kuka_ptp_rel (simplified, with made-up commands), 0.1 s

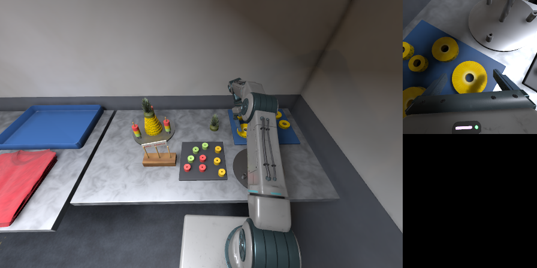R joints 4 66 10 50 -30 93 -32, 657 -81 71, -43 -36 -83, -65 76 0, 110. Torso joints 505. Base. Camera 2 153 715, 67 3 -75, 4 -100 0

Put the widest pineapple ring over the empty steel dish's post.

PTP_REL {A1 0.03, A2 0.40, A3 -0.07, A4 0.10, A5 -0.02, A6 -0.52, A7 0.15}
